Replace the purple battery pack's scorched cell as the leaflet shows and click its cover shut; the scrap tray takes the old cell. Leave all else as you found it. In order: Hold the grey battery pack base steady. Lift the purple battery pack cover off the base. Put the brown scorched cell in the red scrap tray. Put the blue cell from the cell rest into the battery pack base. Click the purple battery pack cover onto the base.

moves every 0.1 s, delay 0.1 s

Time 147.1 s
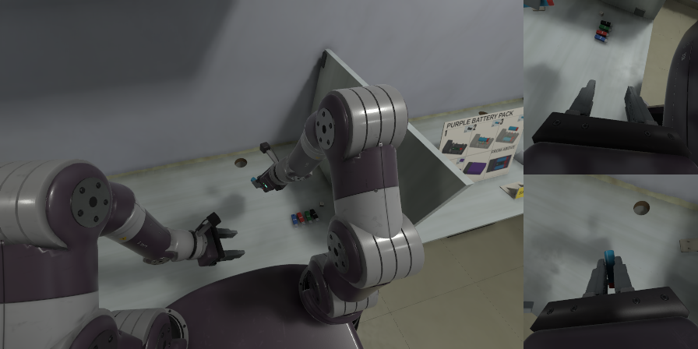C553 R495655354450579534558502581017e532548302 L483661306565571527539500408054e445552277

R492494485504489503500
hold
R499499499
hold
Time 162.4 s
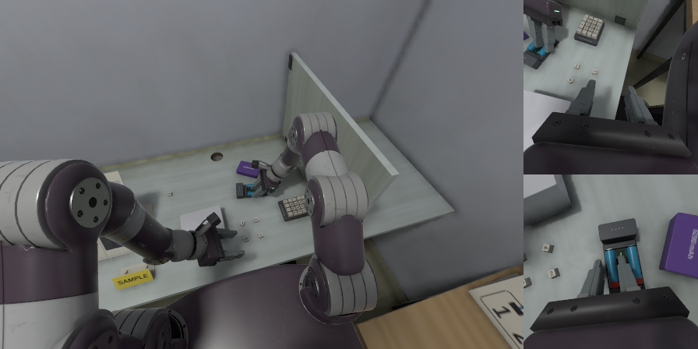C553 R492690370443582494489500599029e530582339 L483661306565571527539500408054e445552276

R496476529500511499537
R495482539500515499500
R495488542500516499507
R496494542500516500500
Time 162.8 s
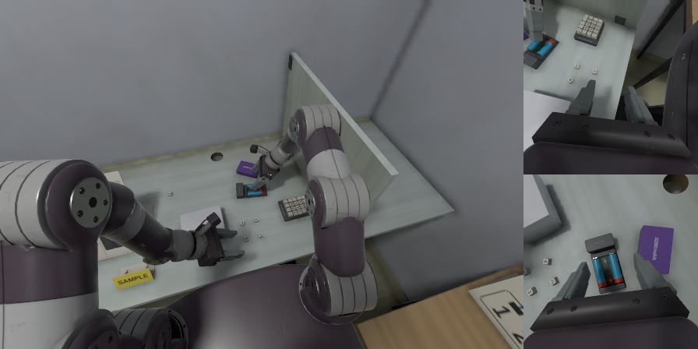C553 R491682384444583503506501600086e529580339 L483661306565571527539500408054e446552276

R496498540501516500500
R496502534501514500500
R497503525501510500500
R499502514501506500500
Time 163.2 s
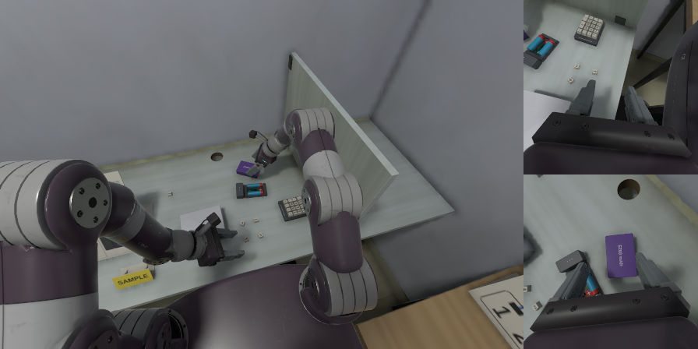C553 R489682400446583514527501596086e528585343 L483661306565571527539500408054e446552276

hold
R500499500
hold
R499501499
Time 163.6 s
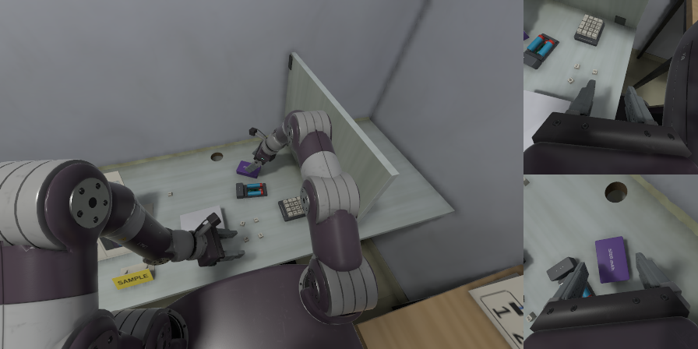C553 R489682402447583516530500595086e528586343 L483661306565571527539500408054e446552276

R494510500
R490518502501500500500
R491520502
R494517501
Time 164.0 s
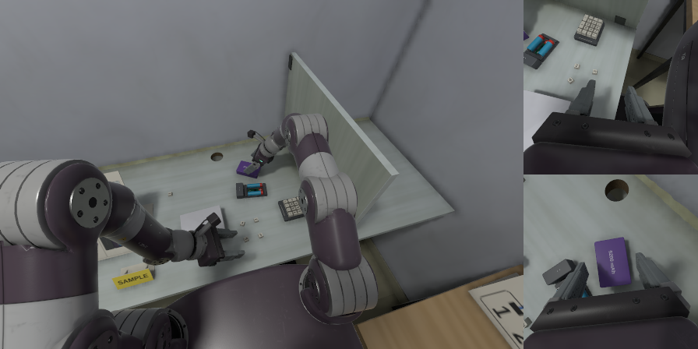C553 R486688403447583517530500595086e526592345 L483661306565571527539500408054e446552276

R496515500
R497513500
R499508499
R500502499
